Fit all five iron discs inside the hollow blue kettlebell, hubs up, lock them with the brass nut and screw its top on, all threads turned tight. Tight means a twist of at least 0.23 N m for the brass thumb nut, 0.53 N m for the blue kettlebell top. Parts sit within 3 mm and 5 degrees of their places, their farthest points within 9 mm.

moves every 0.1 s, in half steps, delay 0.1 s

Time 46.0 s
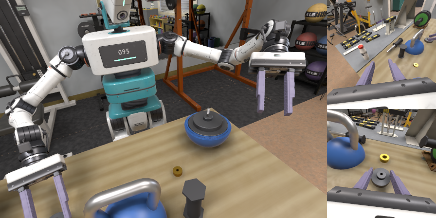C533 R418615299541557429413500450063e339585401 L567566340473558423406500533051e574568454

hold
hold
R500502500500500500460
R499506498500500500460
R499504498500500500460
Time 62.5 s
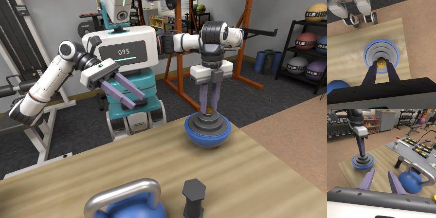C533 R475566367575558466459500409050e367575379 L535590381500600500598500521032e571542443

L499502503502560499500
L499502503500522500500
hold
L499502503502502499500
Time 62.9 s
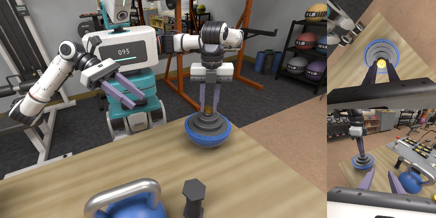C533 R475566367575558466459500409050e367575379 L535590381500600500597500476031e571543443

hold
L500500500500492500500
L500500500500454500500
L500500500500416500500
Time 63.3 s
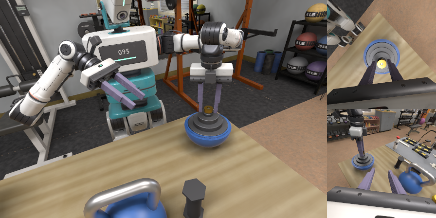C533 R475566367575558466459500409050e367575379 L535590381500600500597500477043e571543443

L500500500500398500500
L502500499500394500500e501490504
L500498500500392500500
L500498500500392500500
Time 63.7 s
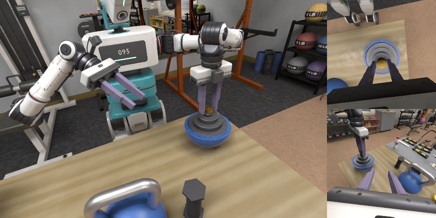C533 R475566367575558466459500409050e367575379 L535590381500600500589500546043e571542443

L500500500500394500500
L500500500500394500500
L500500500498392501500
L500500500498392501500
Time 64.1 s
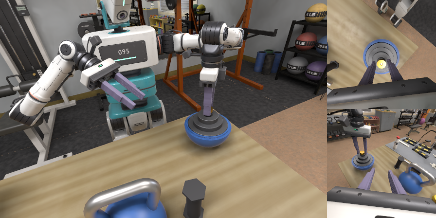C533 R475566367575558466459500409050e367575379 L535590381500600501528499596043e571542443

L500500500500394500500
L500500500500394500500e501492502
L498500501500392500500
L500500500500392500500
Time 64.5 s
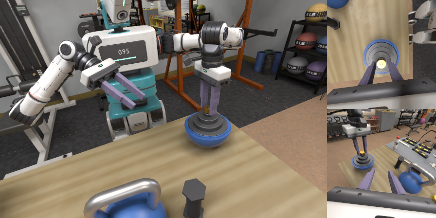C533 R475566367575558466459500409050e367575379 L535590381500600500459500591043e572541444

L500502500500394500500
L500500500500394500500
L500500500500394500500e498490501
L500500500500392500500
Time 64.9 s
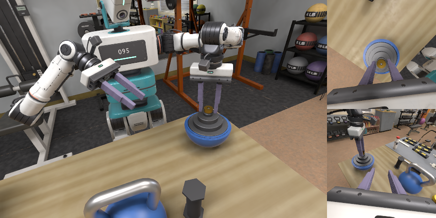C533 R475566367575558466459500409050e367575379 L535590381500600500403500524043e572541444

L500500500500392500500
L500498500500394500500
L500500500500394500500
R500500500 L500500500500392500500
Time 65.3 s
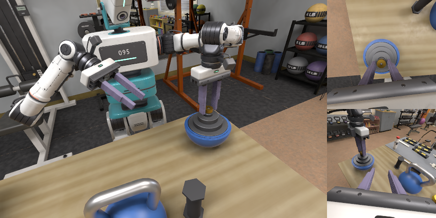C533 R475566367575558466459500409050e368575379 L535590381500600500416500446043e572539444

L500500500500392500500
L500500500500394500500e501490504
L500500500500394500500
L500500500500394500500
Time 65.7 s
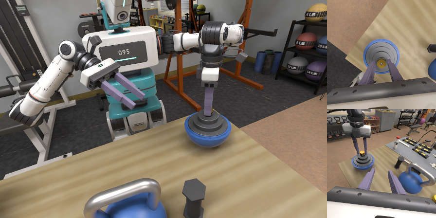C533 R475566367575557466459500409050e368575379 L535590381500600500481500402043e572538445

L500500500500394500500
L500500500500400500500
L500500500502438499500
L500500500502478499500
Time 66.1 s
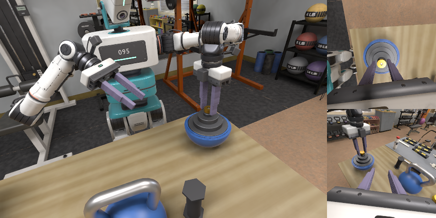C533 R475566367575558466459500409050e367575379 L535590381500600500555500417043e572537445

L500500500500496500500
L500500500500500500487
hold
hold
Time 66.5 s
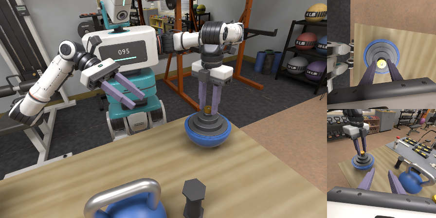C533 R475566367575558466459500409050e367575379 L535590381500600500564500423043e572537445

hold
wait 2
L501502502500500500495
hold
hold
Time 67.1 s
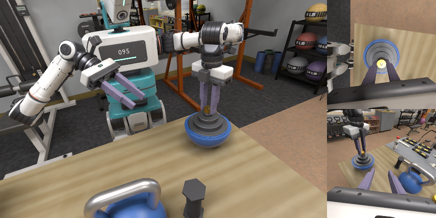C533 R475566367575557466459500409050e367575379 L535590381500600500564500423032e571537445

L500502500500546500500
L500502500500590500500
L500502500500606500500e501498502
L500502500500608500500
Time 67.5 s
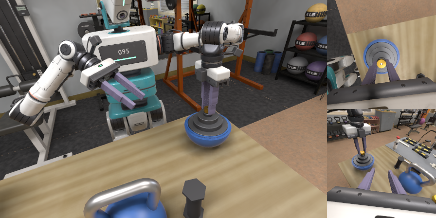C533 R475566367575557466459500409050e367575379 L535590381500600500526500403032e571538444

L500500500500608500500
L500500500500606500500
L500500500500606500500
L500500500500606500500
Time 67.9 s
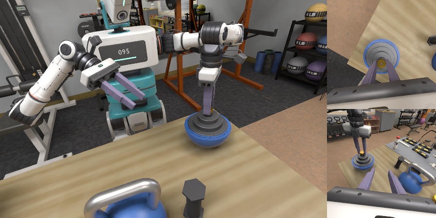C533 R475566367575558466459500409050e367575379 L535590381500600500448500415032e572538444

L500500500500608500500
L500500500500608500500
L500500500500606500500
L500500500500606500500e500500500
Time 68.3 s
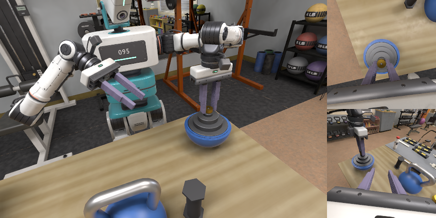C533 R475566367575558466459500409050e367575379 L535590381500600500402500479032e572540444

L500500500500608500500
L498500501500608500500
L498500501502606499500
L498500501502606499500
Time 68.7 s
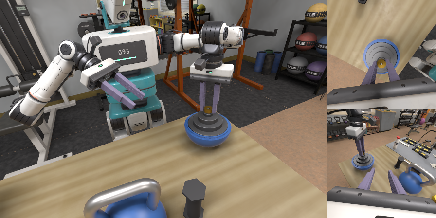C533 R475566367575558466459500409050e367575379 L535590381500600500417500556032e572541444

L498500501500608500500
L498500501500608500500e500500500
L498500501500608500500
L498500501501608502500
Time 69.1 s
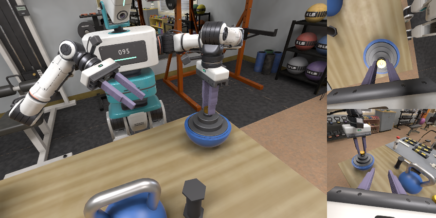C533 R475566367575558466459500409050e367575379 L535590381501600500473500596032e572541444

L498500501500606500500
L498500501500606500500
L498500501502608499500
L498500501502608499500e500500500
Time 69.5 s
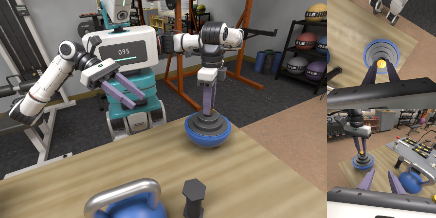C533 R475566367575558466459500409050e367575379 L535590381500600500559500581032e572543444

L498500501502606499500
L498500501502606499500
L498500501500608500500
L499498503500600500510
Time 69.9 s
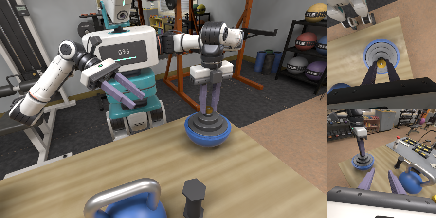C533 R475566367575558466459500409050e367575379 L535590381500600500599500513032e571543443

L499498503500562500500
hold
hold
L500500500502492499500
